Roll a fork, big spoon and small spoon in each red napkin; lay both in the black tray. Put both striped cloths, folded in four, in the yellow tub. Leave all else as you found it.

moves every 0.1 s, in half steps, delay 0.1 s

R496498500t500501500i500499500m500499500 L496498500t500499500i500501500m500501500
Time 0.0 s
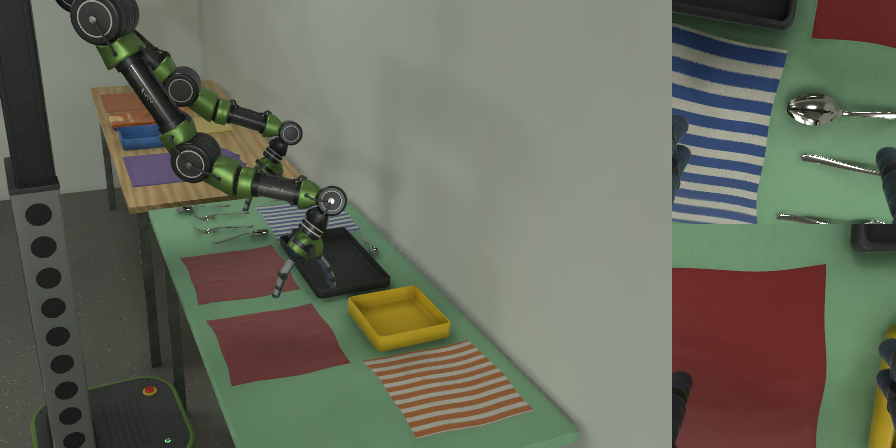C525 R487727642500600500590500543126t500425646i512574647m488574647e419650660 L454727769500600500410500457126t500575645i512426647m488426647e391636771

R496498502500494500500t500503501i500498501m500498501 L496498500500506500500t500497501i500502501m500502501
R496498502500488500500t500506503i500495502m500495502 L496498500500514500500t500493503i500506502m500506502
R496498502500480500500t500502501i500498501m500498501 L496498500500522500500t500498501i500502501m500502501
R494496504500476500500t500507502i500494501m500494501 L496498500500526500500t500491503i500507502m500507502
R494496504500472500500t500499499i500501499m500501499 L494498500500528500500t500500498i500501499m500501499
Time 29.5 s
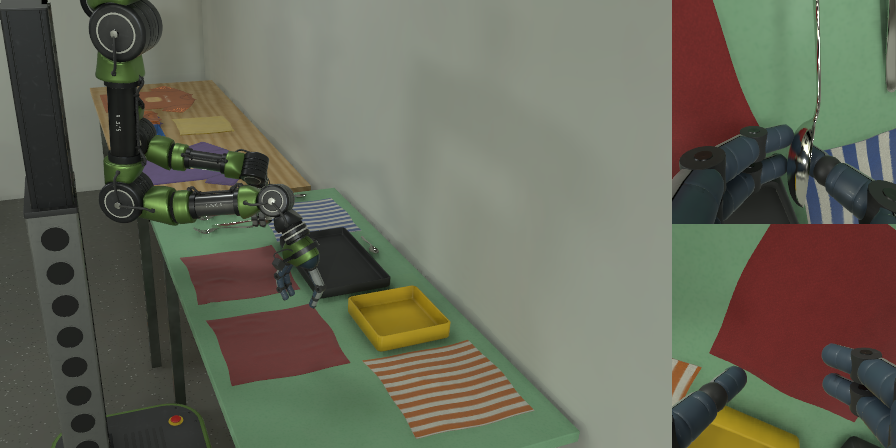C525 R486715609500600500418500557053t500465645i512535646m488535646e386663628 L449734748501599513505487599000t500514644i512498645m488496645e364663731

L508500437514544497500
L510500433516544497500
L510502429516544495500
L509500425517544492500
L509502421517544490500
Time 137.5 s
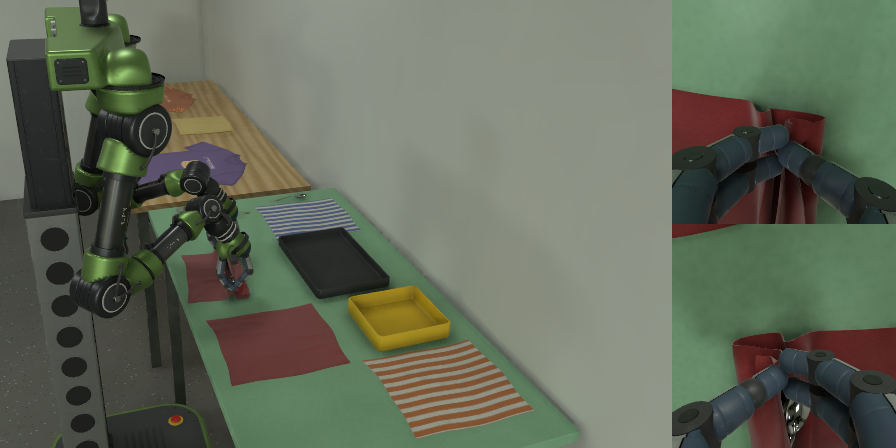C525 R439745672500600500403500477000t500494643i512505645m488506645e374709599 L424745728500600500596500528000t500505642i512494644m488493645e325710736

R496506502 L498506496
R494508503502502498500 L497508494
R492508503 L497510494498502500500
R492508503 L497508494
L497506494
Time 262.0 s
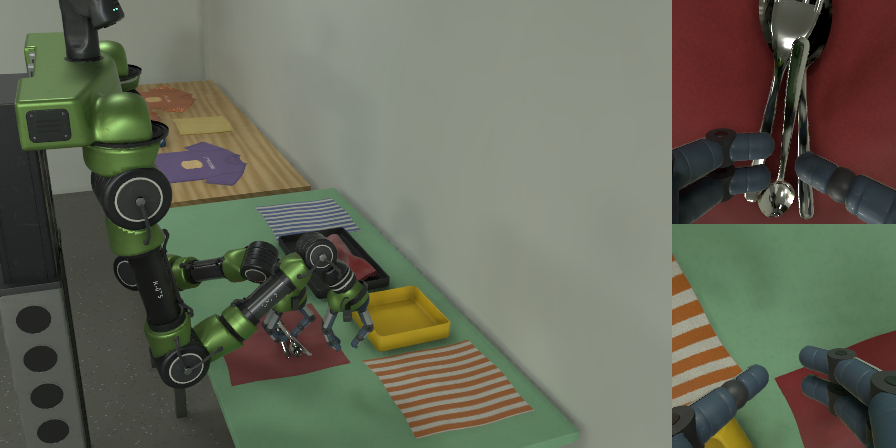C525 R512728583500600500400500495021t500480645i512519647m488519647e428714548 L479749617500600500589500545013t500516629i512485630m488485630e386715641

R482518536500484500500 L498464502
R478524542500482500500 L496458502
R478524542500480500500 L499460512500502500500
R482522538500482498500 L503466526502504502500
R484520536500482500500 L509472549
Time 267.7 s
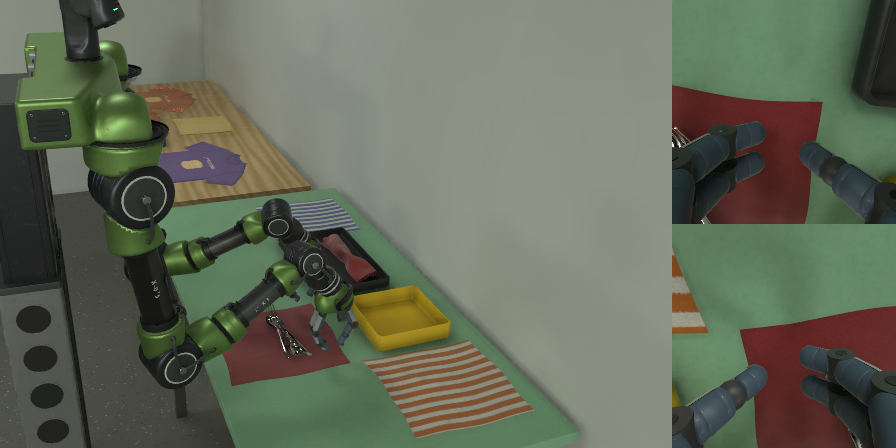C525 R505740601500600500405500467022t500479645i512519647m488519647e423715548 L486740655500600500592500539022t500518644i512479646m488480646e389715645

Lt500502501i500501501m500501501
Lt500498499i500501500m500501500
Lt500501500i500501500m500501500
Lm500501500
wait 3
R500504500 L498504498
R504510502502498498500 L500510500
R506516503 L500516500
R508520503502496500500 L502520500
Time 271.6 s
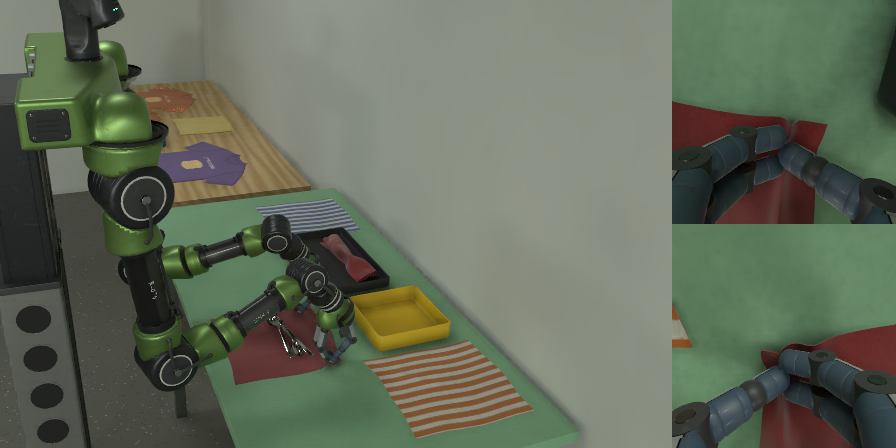C525 R507750601500600500406500466000t500495641i512505643m488506643e421715546 L486750655500600500592500539000t500505640i512493643m488494643e386715645

R494506497t500506498i500496499 L494506499t500494498i500505499m500505499
Ri500496499
Rm500494499 Lt500493497i500505498m500505498
R496506498t500507497m500494498 Li500505498m500505498
Ri500496499
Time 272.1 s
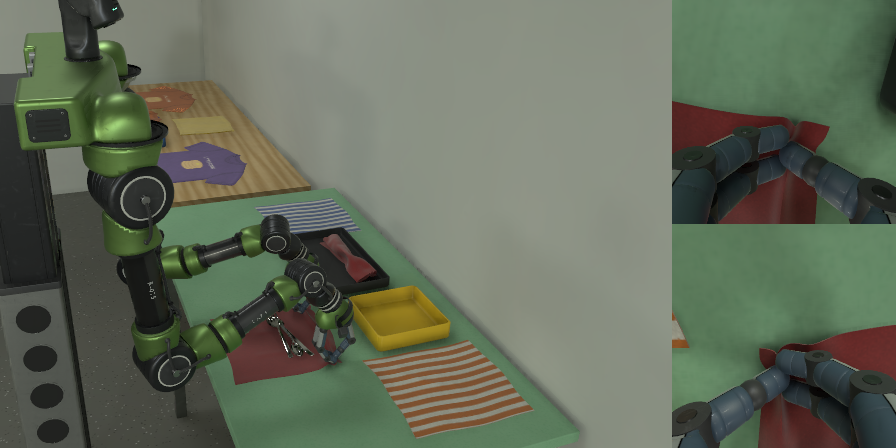C525 R506750601501600501406501466000t500495641i512503643m488505643e421715546 L485750655500600500592499539000t500506641i512495644m488495644e385715645

Rm500494498
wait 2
R498500498t500508497 L496498498
R498492496 L496492498
R496484496i500496498 L494484501
R496478496i500495498m500493498 L494476501
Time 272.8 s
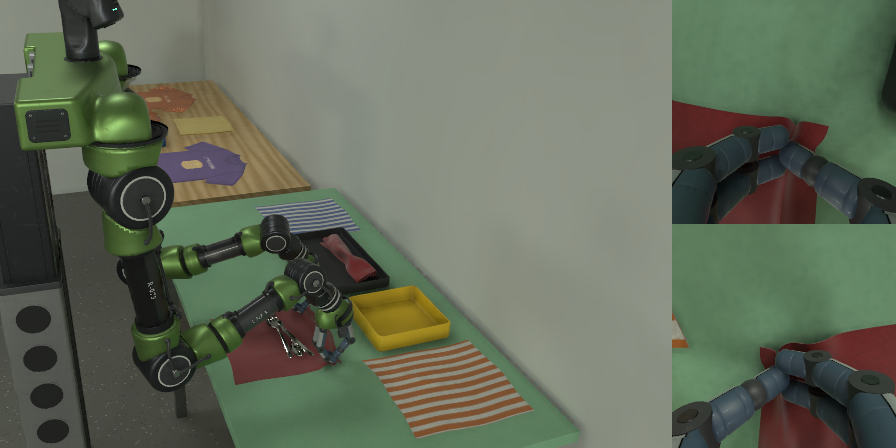C525 R506750601500600500406500466000t500495642i512503644m488505644e421715546 L485750654500600500592500539000t500505641i512495644m488495644e385715645

R494472497t500508497m500492497 L494470501500498500500t500493497i500506498
R494468497498500500500 L494468499m500506498
R491466495t500508496i500494497m500491496 L492468499
R491466495t500508496 L490466499t500492497
R485466491 L486466497m500507497
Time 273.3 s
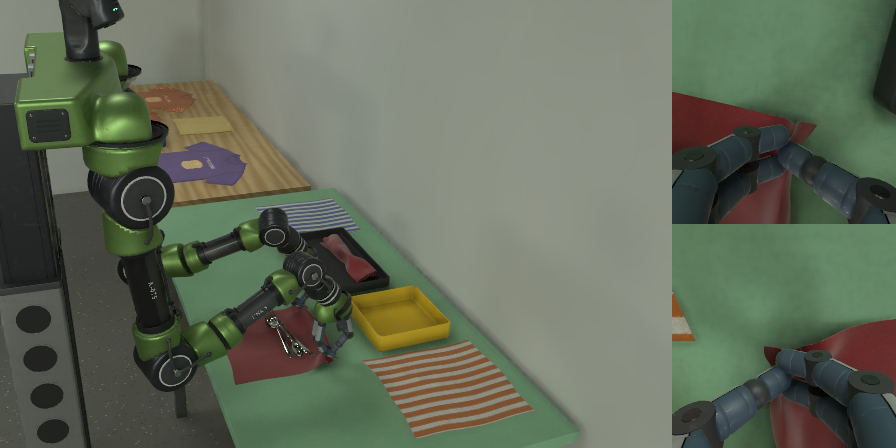C525 R505745600500600500406500466000t500496642i512503644m488505645e421715546 L484745654500600500592500540000t500505641i512495644m488495644e386715645

R481466490 L481464494i500507497
R475466488 L475466490
R473466489 L471468489
R471470487 L467472489
R471474487 L467474489
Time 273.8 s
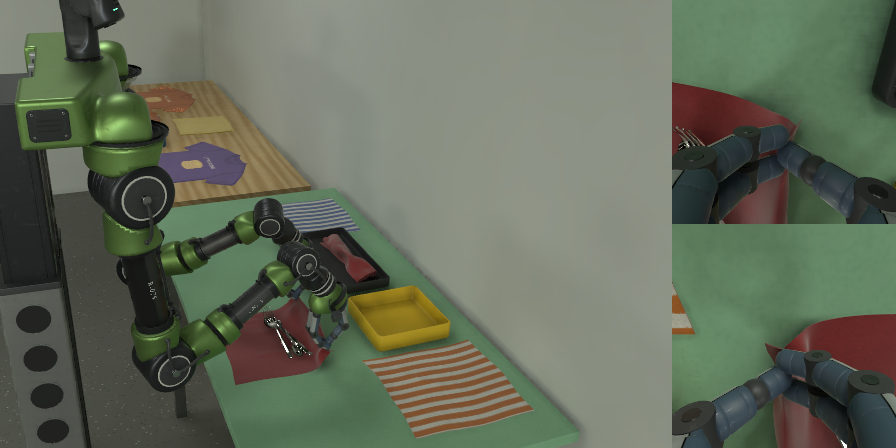C525 R501738599500600500406500466000t500496642i512503644m488505645e420715545 L481738653500600500592500540000t500504642i512495644m488494645e385715645

R471478487 L469478489
R471482489 L471482489
R473486489 L473486491
R475488488 L473488491
R475490490 L475492492
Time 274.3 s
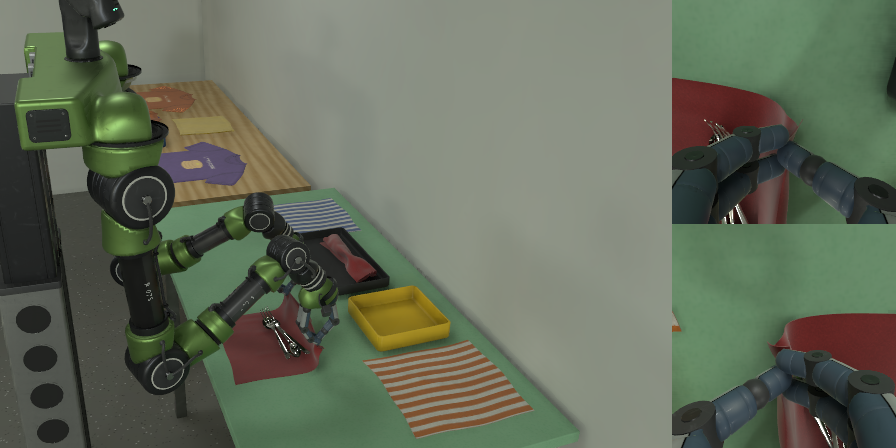C525 R496734597500600500406500466000t500496642i512503644m488505645e417715543 L475734651500600500592500540000t500504642i512495644m488494645e381715645

R477492490 L477492492
hold
L490496497
hold
R498500498
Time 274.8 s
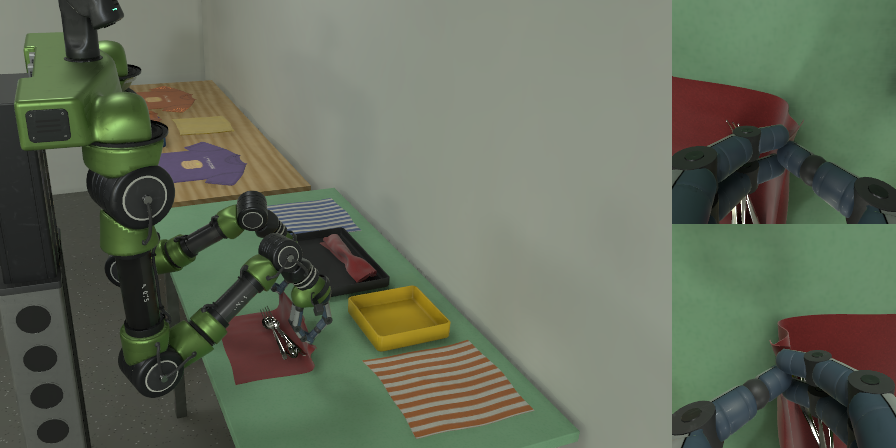C525 R492733595500600500406500466000t500496642i512503644m488505645e415715542 L471732650500600500592500540000t500504642i512495644m488494645e378715645

hold
hold
hold
R494498497 L492502497
R489500495 L487502495
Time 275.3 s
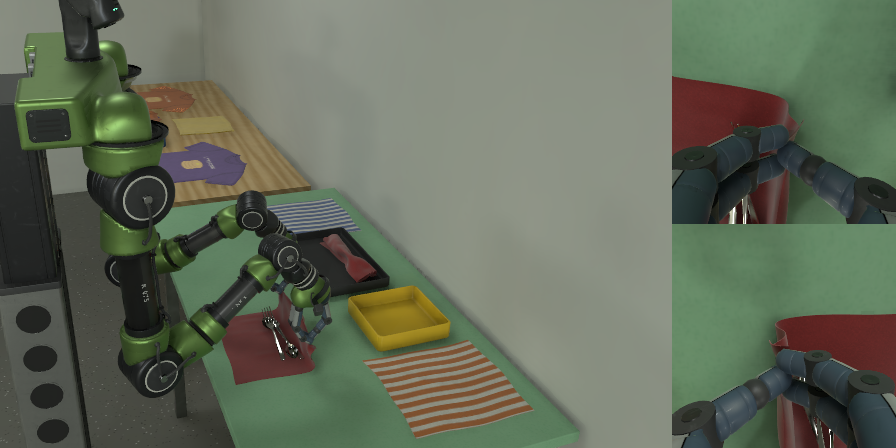C525 R492733595500600499406500466000t500496642i512503644m488505645e415715541 L471732650500600500592500540000t500504642i512495644m488494645e378715645

R483502492 L481504494
R479504492 L479504492
R477504490502500500500 L477506492
R477506490 L477508490500502500500
R475508490 L475510490
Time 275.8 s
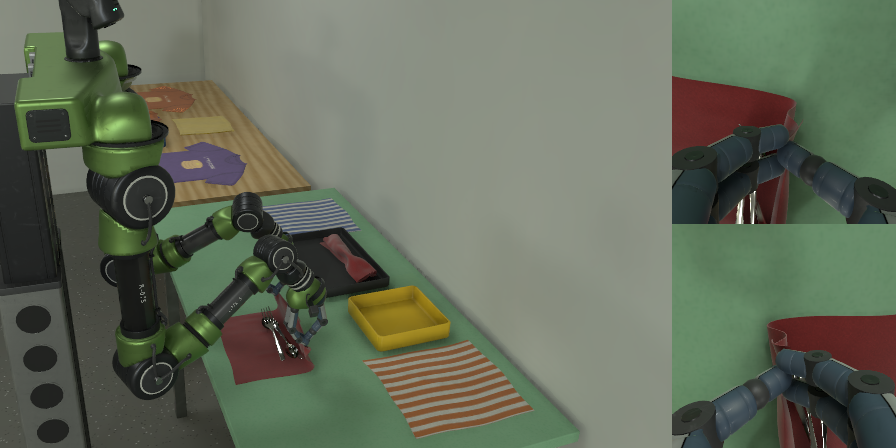C525 R489733594500600500406500466000t500496642i512503644m488505645e412715540 L469733649500600500592500540000t500504642i512495644m488494645e375715645

R475512490 L475512490
R473516489 L473516491
R473520489 L473520491
R473522489 L473522491
R475524488 L473526491
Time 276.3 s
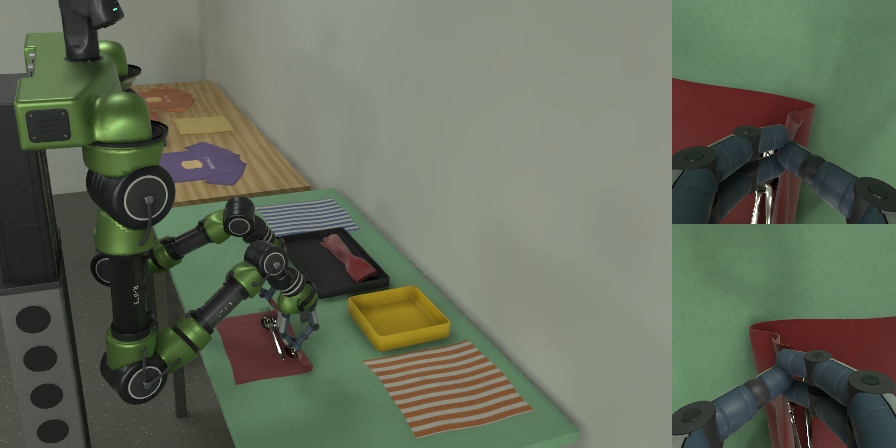C525 R484736592500600500406500465000t500496642i512503644m488505645e408715535 L464736647500600500592500539000t500504642i512495644m488494645e369715645

R479526490 L477526492
R481526492 L481526492
R483526496 L485524493
R488526497 L487524493
R490524497 L489522495
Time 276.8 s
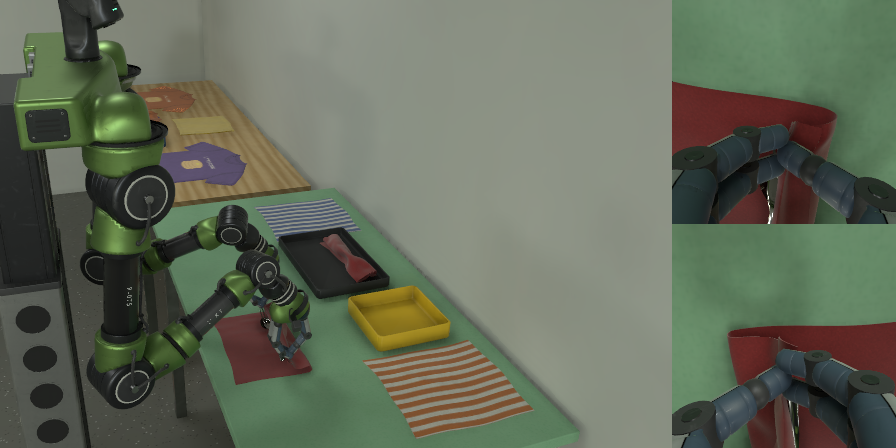C525 R480741591500600500406500465000t500496642i512503644m488505645e403714531 L460741645500600500592500539000t500504642i512495644m488494645e363714646

R492522497 L491520495
R492520499 L494518497
R494518499 L494516497
L496512498t500493497m500508497
R496506500
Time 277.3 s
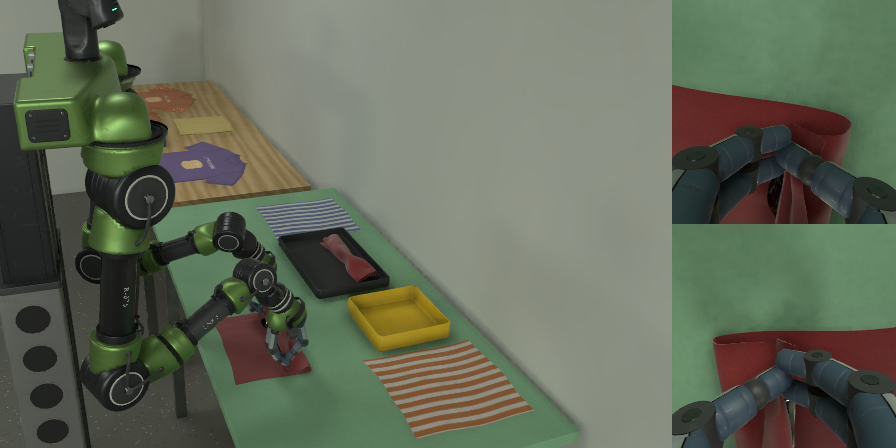C525 R479745591500600500406500466000t500496642i512503644m488505645e401714529 L458745644500600500592500539000t500503641i512496644m488495644e360714647

Lt500493497i500506498
R498500500
Li500507497m500507497
Lt500493497
hold
Lt500492496
Li500507497
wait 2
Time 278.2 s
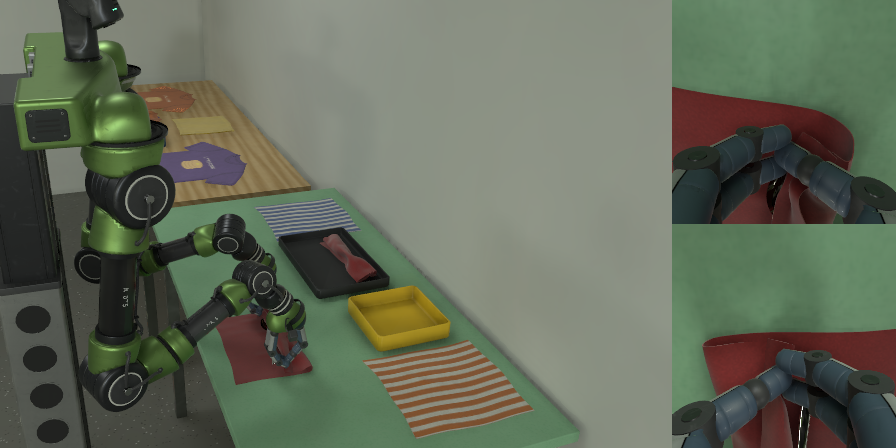C525 R479746591500600500406500466000t500497642i512503644m488504644e401714529 L458746644500600500592500539000t500502642i512496644m488496644e360714647

hold
R496500498m500493497 L496500498
R492500497t500505498i500496499m500495498 L492500497t500495498i500505498m500505498
R490500497t500495501i500504501m500504500 L489500495t500505501i500496500m500496500
R490498497t500487503i500512502m500512502 L489498495t500514503i500489502m500489502
Rt500486503i500513502m500513502 Lt500515503i500487502m500487502
hold
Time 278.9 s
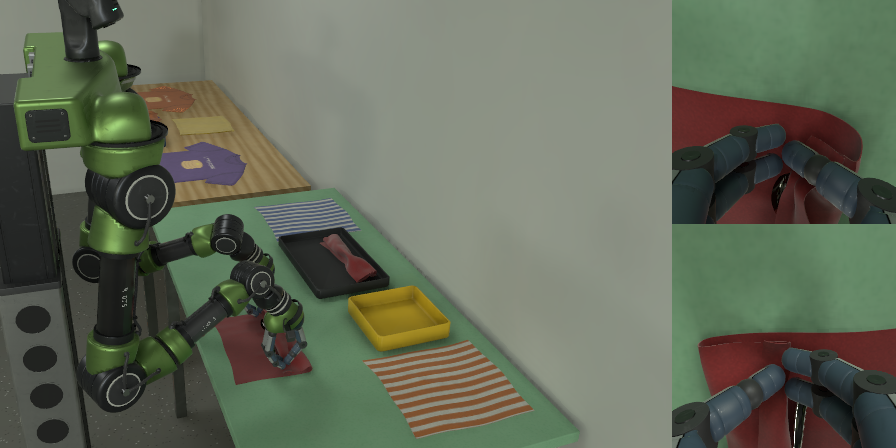C525 R478746590500600500406500466004t500489644i512510645m488510645e400713528 L457746644500600500592500539004t500511644i512490645m488490646e359713647

Li500495501
hold
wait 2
R498486498t500498500i500501500m500502500 L498488498t500501501i500499500m500499500
R496474496i500502500 L496478498t500502501i500498500
R493468495 L494470499500498500500m500499500
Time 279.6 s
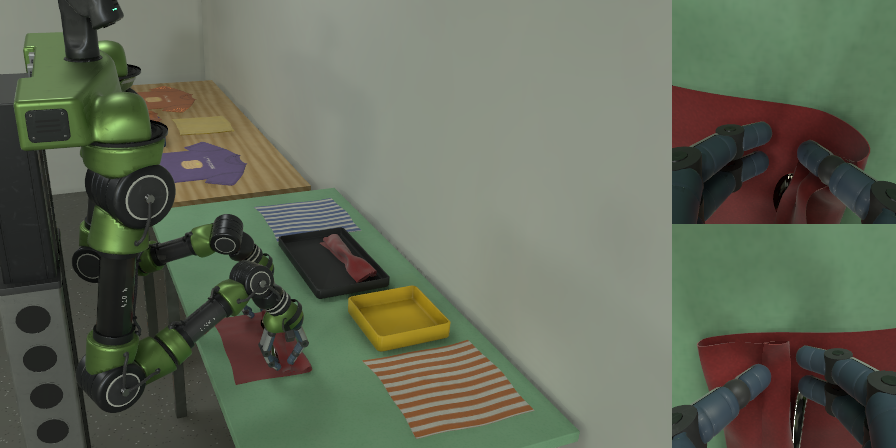C525 R477746590500600500406500466018t500482645i512517647m488517647e400713528 L457746644500600500592500539019t500518645i512483647m488482647e358713647

R489468493 L488470497t500501500
R477474492498502500500 L475474494
R461478488 L463480490500498500500
R444484486498506500500 L448486487500496500500
R434490483500506500500 L442490484
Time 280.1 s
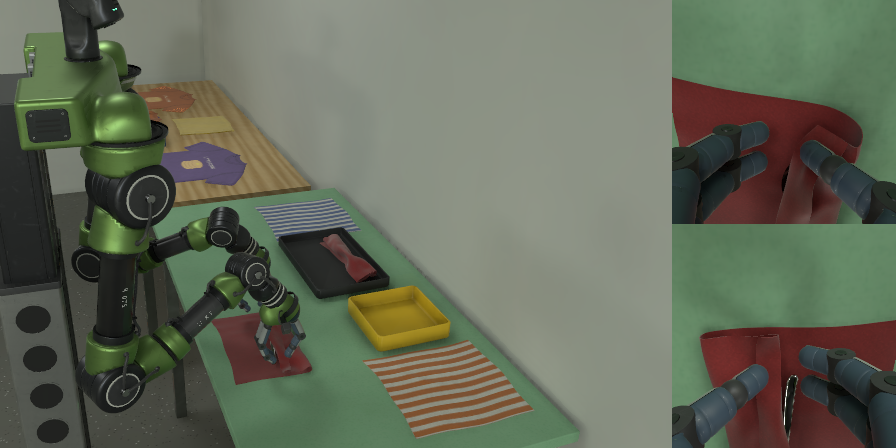C525 R475740589500600500406500466021t500480645i512519647m488519647e399713527 L454740643500600500592500540022t500520646i512481647m488481647e357713648

R434496483500506500500 L440496482
R438502482500506500500 L444502482500498500500
R444508484 L450508483
R450512485500504500500 L456512484500498500500
R459514488500504500500 L463512488500498500500
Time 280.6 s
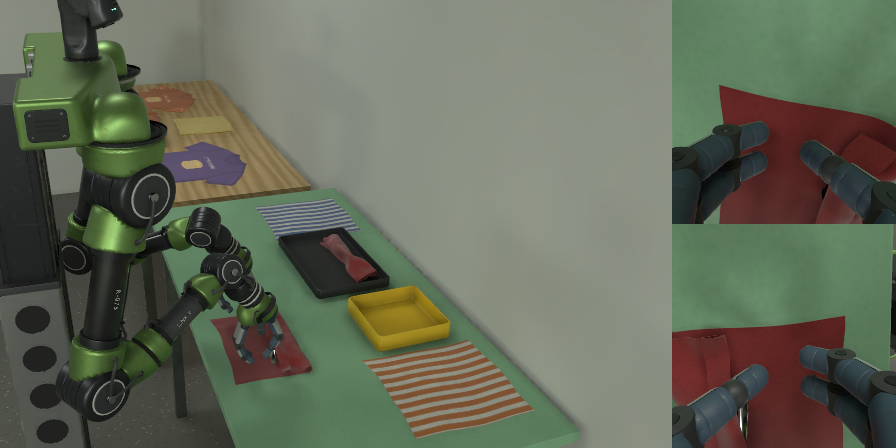C525 R462740586500600500405500470021t500480645i512519647m488519647e395710516 L443740640500600500591500542022t500520646i512481647m488481647e347710652

R465514489 L467512489
L477510492
hold
R494502499
hold
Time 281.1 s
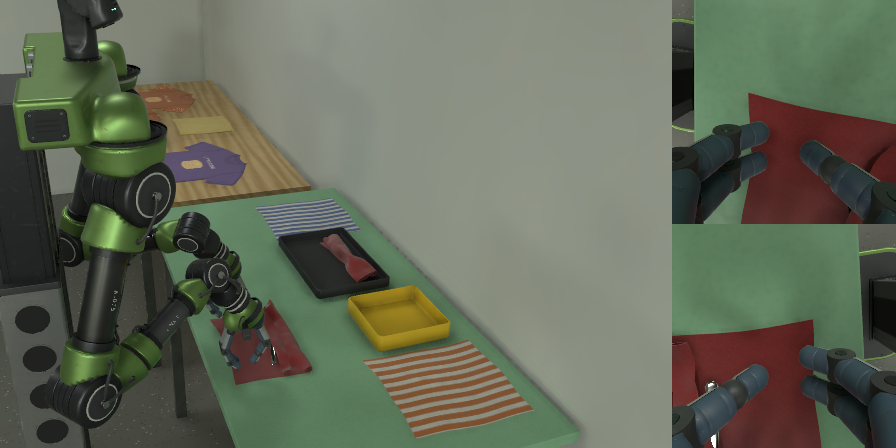C525 R456742584500600500404500472021t500480645i512519647m488519647e394708509 L437742638500600500591500542022t500520646i512481647m488481647e342708657

hold
hold
hold
hold
hold
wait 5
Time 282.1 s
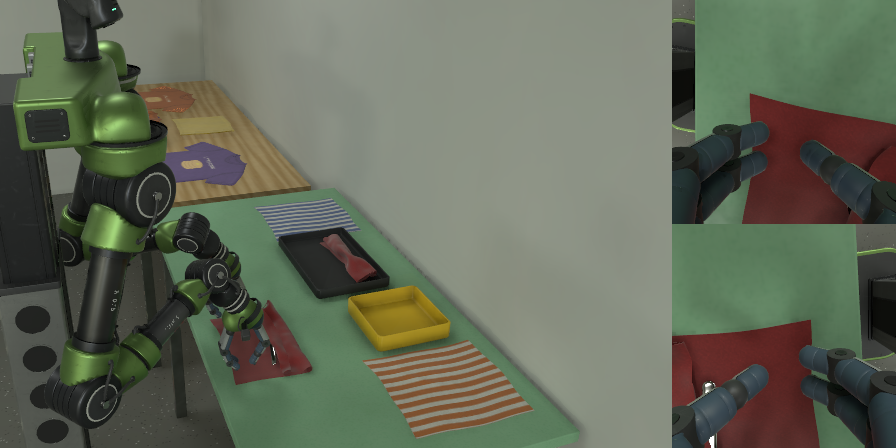C525 R456742584500600500404500472021t500480645i512519647m488519647e394707509 L437742638500600500591500542022t500520646i512481647m488481647e342708657

hold
hold
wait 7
R502504500t500499500m500501500 L498504500500496500500m500499500
R502510498500502500500i500501500 L496510500500494500500t500501500i500499500
R502516498 L494516501500494500500
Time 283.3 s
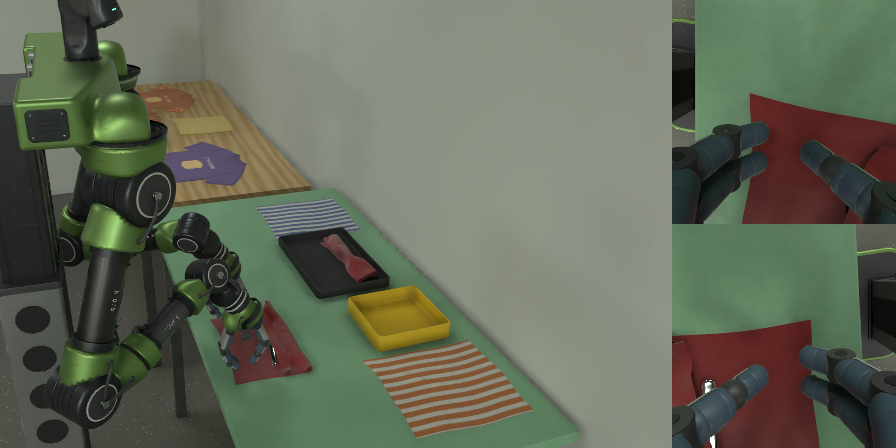C525 R456742584500600500404500472022t500480645i512519647m488519647e394707509 L437742638500600500590500543022t500520646i512481647m488481647e342708657

R502522498502502502500 L494520501500494500500
R502524498 L496522500
R500524500 L498524500
R500522500500500500500 L500522500
R500518500 L500518500
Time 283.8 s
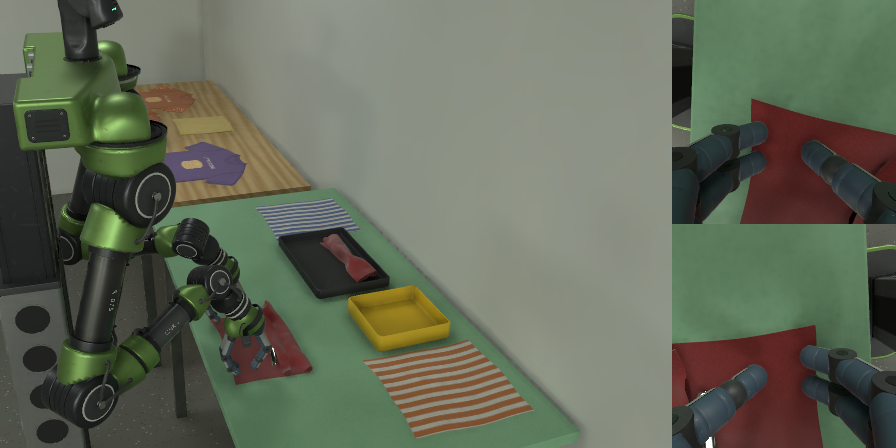C525 R456746584499600500404500473023t500479645i512520647m488520647e392707509 L436746638500600500589500546023t500521646i512480647m488481647e341707657

R500512500 L500512500
hold
hold
hold
hold
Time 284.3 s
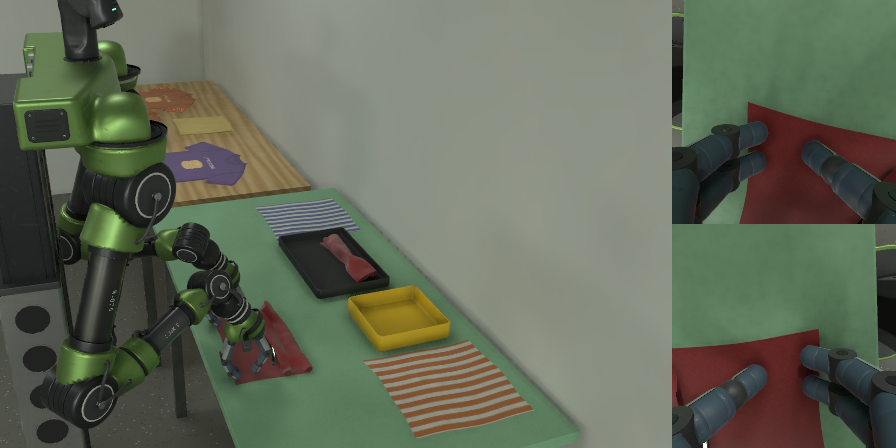C525 R456749584500600500404500472023t500479645i512520647m488520647e392707508 L436749638500600500589500546023t500521646i512480647m488481647e340707658

hold
hold
hold
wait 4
R500504500 L500504500
R500506500 L500506500
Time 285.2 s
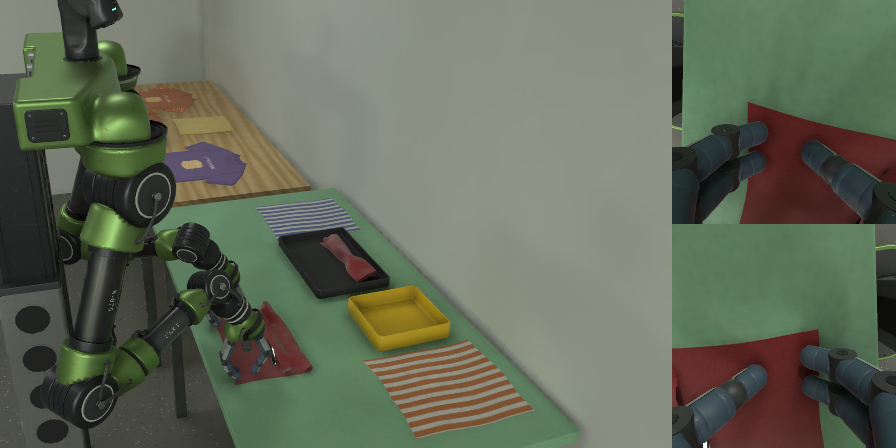C525 R456749584500600500404500472023t500479645i512520647m488520647e392707508 L436749638500600500589500546023t500521646i512480647m488481647e340707658

R500508500 L498508500
R498508500 L498508500
hold
R500508500t500502500i500499500m500498500 L500506500t500497499i500502499m500502499
R502506500t500508497i500494498m500494498 Lt500493498i500505499m500505499
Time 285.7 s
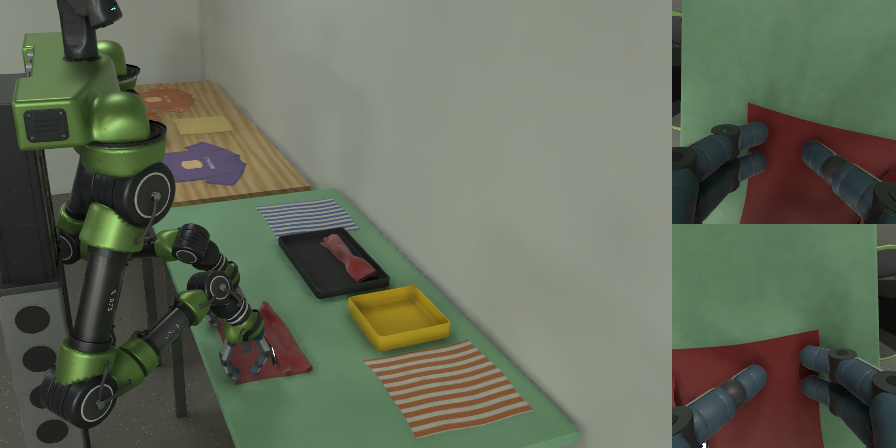C525 R456749584500600500404500472023t500479645i512520646m488519646e392707508 L436749638500600500589500546023t500521646i512480647m488481647e340707658

Rt500514495i500490497m500490497 Lt500489496i500508498m500508498
Rt500514495i500489497m500489497 L500504502t500489496i500508498m500508498
Ri500492498m500492498 Lt500488495i500510497m500510497
R502502500t500505499i500494499m500494499 L502502502t500492497
R502502500t500504499i500495499m500495499 L502502502t500494498i500506498m500506498
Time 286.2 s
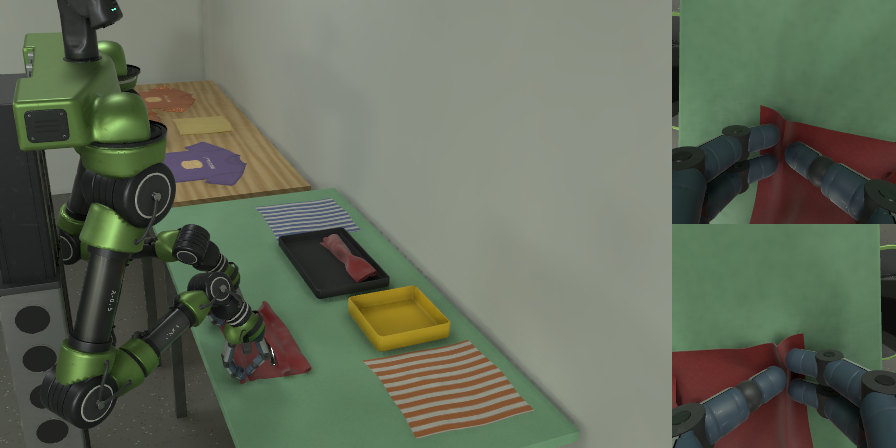C525 R456750584499600500404499472000t500494640i512509643m488509643e392707508 L436750638500600500589500546001t500508641i512490644m488490644e340707657

R502504502t500503500 L502504502i500504499m500504499
Rt500502500i500498500m500498500 Lt500498500i500502500m500502500
Rt500499501i500500501m500499501 Lt500500501i500501500m500501500
R502506500t500497502i500501501m500501501 L502506500t500502502i500500501m500500501
Rt500496503i500502502m500502502 Lt500503502i500499501m500499501
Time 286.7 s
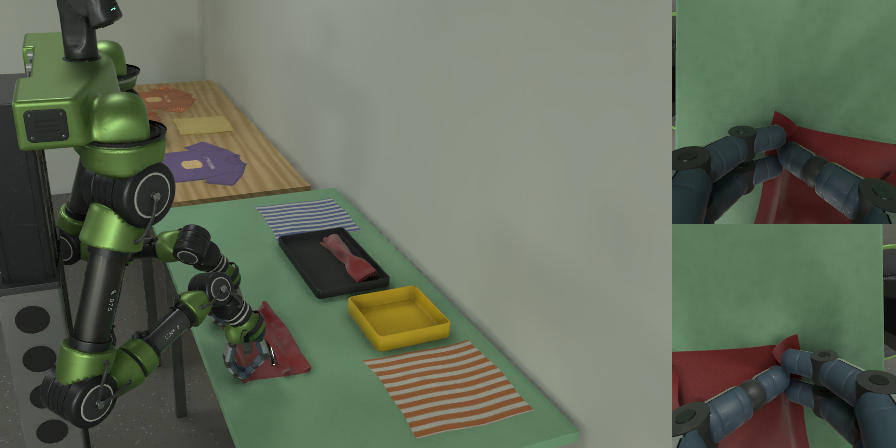C525 R457750584500600500404500472000t500495641i512507643m488507644e392707509 L437750638500600500589500546000t500505641i512492643m488493644e340707657

R502506500t500496503i500503502m500503502 Lt500504503i500498502m500498502
Rt500496502 Lt500504502i500497502m500497502
R502506500t500498501i500502501m500501501 L502506502t500501501i500499501m500499501
Lt500498499i500501500m500501500
R502506502t500501500i500499500m500499500 L502506502t500495498i500504499m500504499
R504506502t500506498i500495499m500495499 Lt500492496i500507498m500507498
Rt500509496i500493498m500493498 L504504502t500492496
Ri500493498m500493498 Lt500492496m500506498
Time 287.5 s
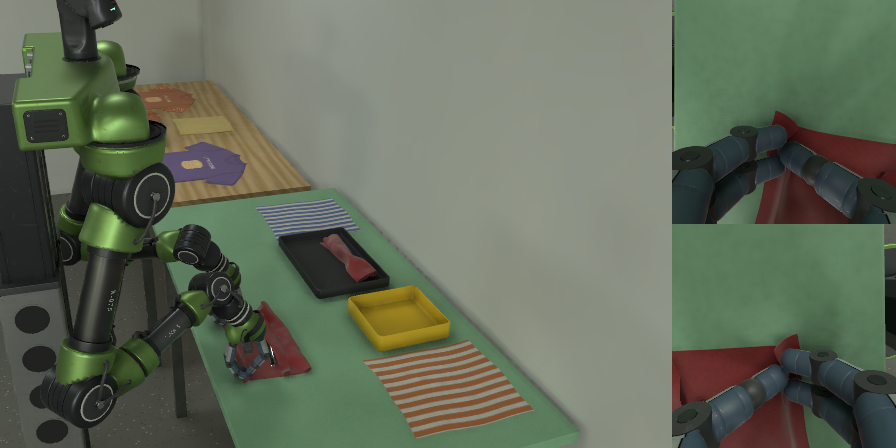C525 R457750584500600500404500472000t500494642i512506644m488506644e392707509 L437750638500600500589500546000t500506642i512493644m488494644e341707657

R502504500t500509496m500493498 L502506502i500506498
R504504500i500493498 L502506502m500506498
hold
R504506500m500492497
Ri500493497
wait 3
R502498500 L502498504500502500500
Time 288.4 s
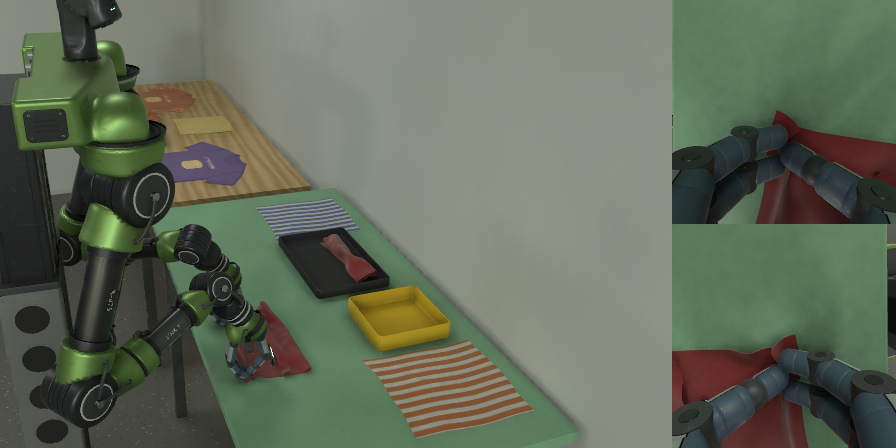C525 R457750584500600500404500472000t500494643i512505644m488505644e392707509 L437750638500600500589500546000t500506642i512494644m488494644e341707657

R504490500500498500500 L504490504500504500500
R506482501500496498500 L504482504500506500500t500491496
R506476501500496498500t500510495 L504476504500506500500i500506498
R504474502500496498500 L504472504500506500500
R504472502498496500500 L504472504500506500500
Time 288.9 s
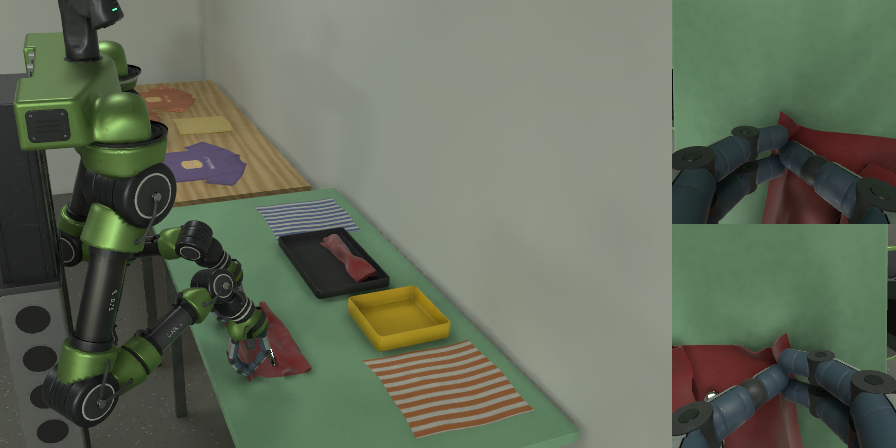C525 R458747584500600500404500471000t500494643i512505644m488505644e392708510 L438747639500600500590500543000t500506642i512494644m488494644e341708656

R506470501 L506470503i500507497m500507497
R510468501 L509468505
R512468503500498500500 L513466507500502502500
R517466504 L515466507
R519464506 L519464508
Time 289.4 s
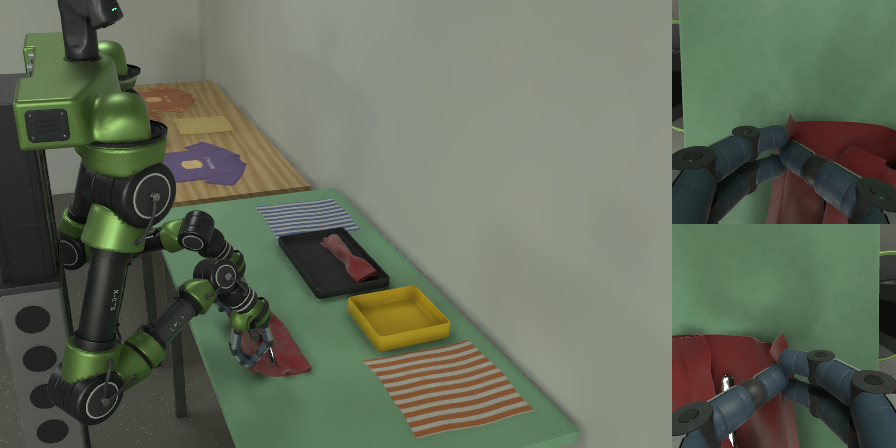C525 R460741585500600500405500469000t500494643i512505644m488505644e393709513 L440741640500600500591500541000t500506642i512494644m488494644e343709654

R523464508 L523464510
R527462511 L527464511
R529462511 L529464513
R531464513 L529464513
R531466511 L531466513
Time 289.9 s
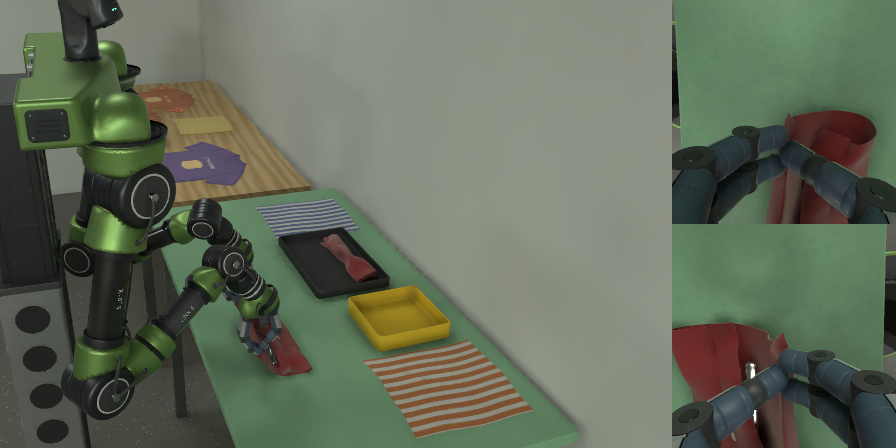C525 R465734587500600500405500469000t500494643i512505644m488505644e396711520 L445734641499600500591501541000t500506642i512494644m488494644e350711650

R531468511 L531468513
R533470511 L533468513
R533472513 L531472513
R531476513 L531474513
R531478513 L531480513
